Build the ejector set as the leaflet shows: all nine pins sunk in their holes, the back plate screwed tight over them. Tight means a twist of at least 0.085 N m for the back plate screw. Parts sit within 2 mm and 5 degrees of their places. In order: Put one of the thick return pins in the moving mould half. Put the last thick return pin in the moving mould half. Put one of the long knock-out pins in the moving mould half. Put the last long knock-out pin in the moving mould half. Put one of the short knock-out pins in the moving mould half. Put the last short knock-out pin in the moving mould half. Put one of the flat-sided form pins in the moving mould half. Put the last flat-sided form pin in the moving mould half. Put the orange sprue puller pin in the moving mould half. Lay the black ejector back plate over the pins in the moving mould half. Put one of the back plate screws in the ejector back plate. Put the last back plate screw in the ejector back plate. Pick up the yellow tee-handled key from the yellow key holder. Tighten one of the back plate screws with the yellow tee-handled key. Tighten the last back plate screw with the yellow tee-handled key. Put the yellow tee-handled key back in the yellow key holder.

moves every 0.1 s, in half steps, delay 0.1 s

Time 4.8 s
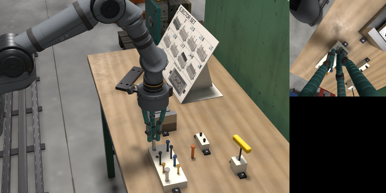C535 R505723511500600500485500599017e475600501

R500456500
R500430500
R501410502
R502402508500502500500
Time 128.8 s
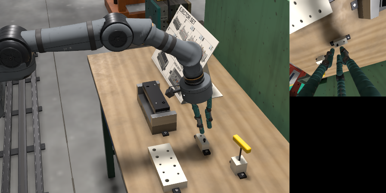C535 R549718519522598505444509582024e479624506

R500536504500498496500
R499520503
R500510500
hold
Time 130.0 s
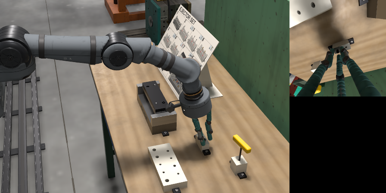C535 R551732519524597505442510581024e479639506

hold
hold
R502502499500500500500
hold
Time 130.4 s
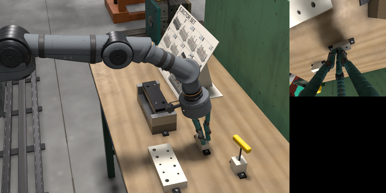C535 R550733519525597505442511581013e479638506

hold
hold
R502500499500500500497
R502486499
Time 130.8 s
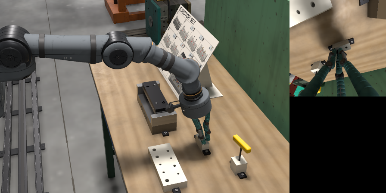C535 R551733519525597505442511581009e479638506

R502462499
R499432503
R493408508500502504500
R480406524499502507500
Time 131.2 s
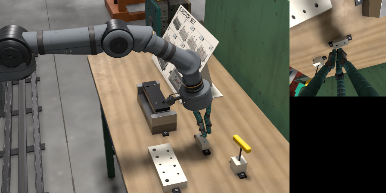C535 R551722520525597505442511581009e480629506

R462424551499502507500
R444454574499500507500
R435478588497500508500
R432494591497502508500
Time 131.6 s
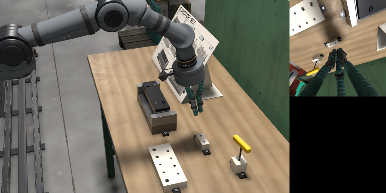C535 R542708532521598505443508581009e476612512

R432500591499502507500
R433502588499502507500
R433500588499502507500
R434500590499502507500
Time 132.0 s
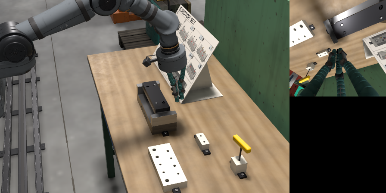C535 R527708552516599504444506582009e470606527

R432500591499502507500
R432500591499502507500
R433500588498500505500
R438500581498500505500
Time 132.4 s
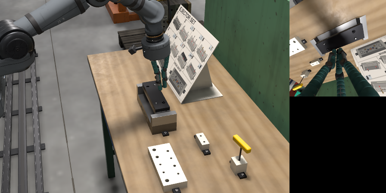C535 R512708572512599503445504583009e462604540

R447500571500502504500
R463508553500502504500
R478518532
R490520516
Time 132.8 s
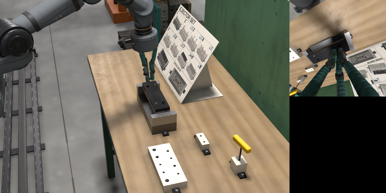C535 R502708585509600501445504584009e456606551

R498512505
hold
R500500500
hold
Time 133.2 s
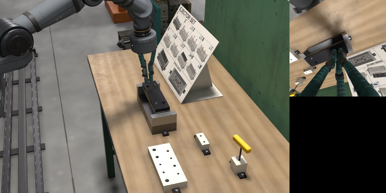C535 R501711587508600501445503583009e456609553

hold
hold
R499508498
R497518499
R498520501
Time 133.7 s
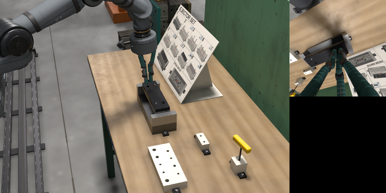C535 R500712587508600502445503584009e456609553

R500516500
R500512500
R500510500
R500506500
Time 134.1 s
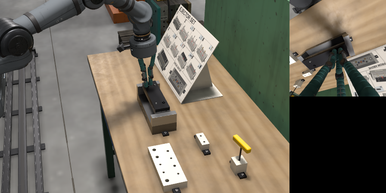C535 R500716587508600502445503584009e456611553

R500504500
hold
hold
R500502500
R502498499
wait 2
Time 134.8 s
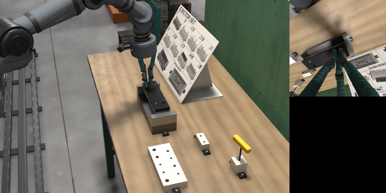C535 R500716587508600502445503584009e456611553

R500502500
R500504500
R500504500
R500504500
hold
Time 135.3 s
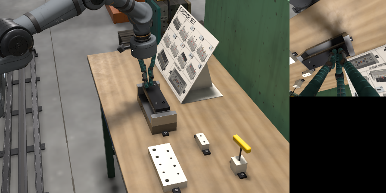C535 R501716587508600502445503584009e457612553

hold
hold
R500500500500500500506
hold
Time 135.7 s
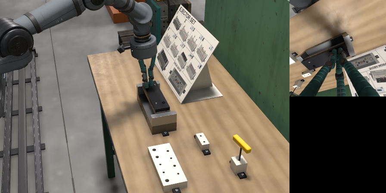C535 R501717587508600502445503584009e457612553

hold
hold
R500486500
R500464500500502500500
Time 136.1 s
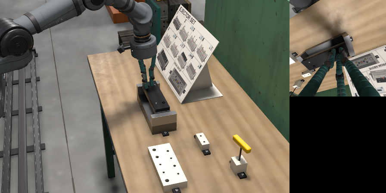C535 R501716587508600502445503584015e457612553

R506448493501510497540
R515440480502522495540
R527454463504530494540
R537478447505532491537
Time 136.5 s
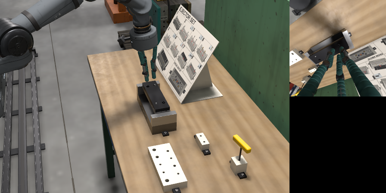C535 R503705584512599502455503589025e455604551

R544496438505532491500
R546500437506532493500
R546500437506532493500
R547500434505532491500
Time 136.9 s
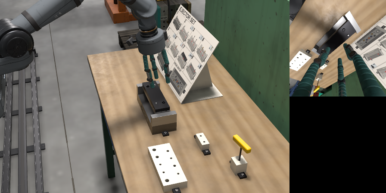C535 R513704571518598503478501598059e458598543

R546500437505530491500
R546500437507532490500
R546500437507532492500
R545498440507530492500e513500470
